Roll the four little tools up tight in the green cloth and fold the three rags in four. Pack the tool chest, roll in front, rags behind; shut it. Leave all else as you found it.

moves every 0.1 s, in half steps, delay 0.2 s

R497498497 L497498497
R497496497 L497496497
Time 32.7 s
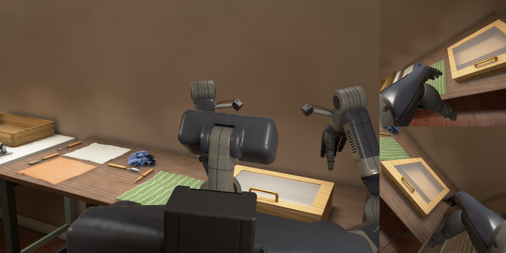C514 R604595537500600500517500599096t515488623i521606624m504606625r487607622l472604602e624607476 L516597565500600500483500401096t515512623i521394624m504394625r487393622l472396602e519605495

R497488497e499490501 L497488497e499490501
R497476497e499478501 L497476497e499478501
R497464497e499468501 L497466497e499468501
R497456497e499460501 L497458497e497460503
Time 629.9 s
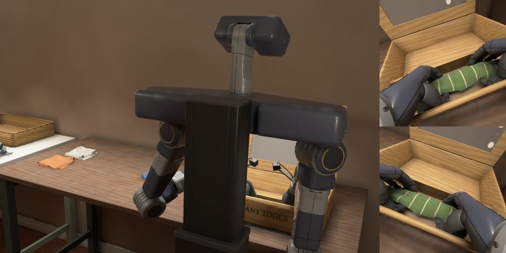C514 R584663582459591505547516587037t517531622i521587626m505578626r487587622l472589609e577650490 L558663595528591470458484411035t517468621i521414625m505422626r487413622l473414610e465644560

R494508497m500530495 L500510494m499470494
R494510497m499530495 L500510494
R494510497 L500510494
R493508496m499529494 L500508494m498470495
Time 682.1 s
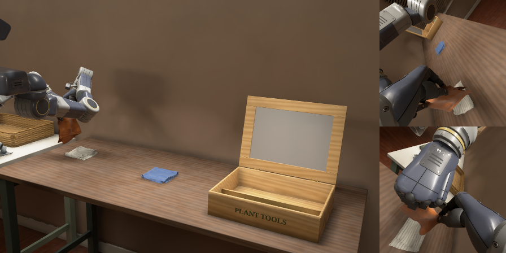C514 R339614768505599511411500545000t515540626i517553626m506545563r490543556l478542551e380593686 L329619749513596526411500545000t515458626i516443627m506455563r490457556l478458551e238608733

R500498497
hold
hold
hold
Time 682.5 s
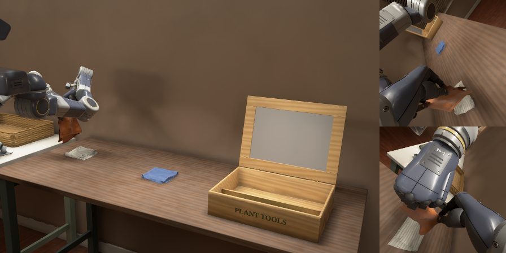C514 R339613769506599511411500545000t515540626i517553626m506545563r490543556l478542551e380592686 L329618750513596526411500545000t515458626i516443627m506455563r490457556l478458551e238608733

hold
hold
hold
hold
hold
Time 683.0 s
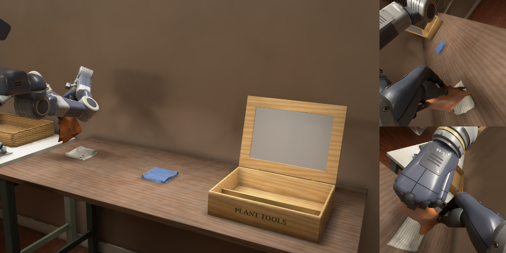C514 R339613769506599511411500545000t515540626i517553626m506545563r490543556l478542551e380592686 L329619750513596526411500545000t515458626i516443627m506455563r490457556l478458551e238608733

hold
B500496500
B500491500
B500486500
B499481500
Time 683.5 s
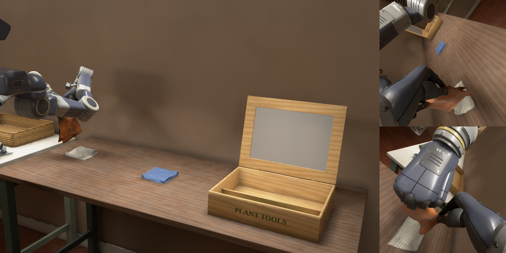C514 R339613769506599511411500545000t515540626i517553626m506545563r490543556l478542551e380592686 L330619750513596526411500545000t515458626i516443627m506455563r490457556l478458551e239608733

B499476500
B499472500
B500467500
B500463500
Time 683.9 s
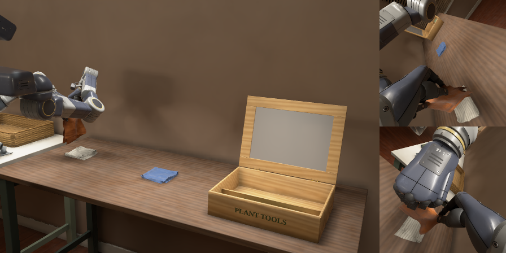C514 R348613764506599511411500545000t515540626i517553626m506545563r490543556l478542551e387592682 L338618745513596526411500545000t515458626i516443627m506455563r490457556l478458551e246608729

B499459500
B499455499
B499450499
B499447500
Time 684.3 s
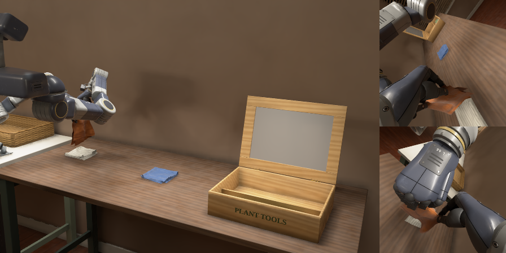C514 R363614757506599511411500545000t515540626i517553626m506545563r490543556l478542551e401592675 L353619738513596526411500545000t515458626i516443627m506455563r490457556l478458551e260608722

B498444500
B499441500
B499437500
B499435500
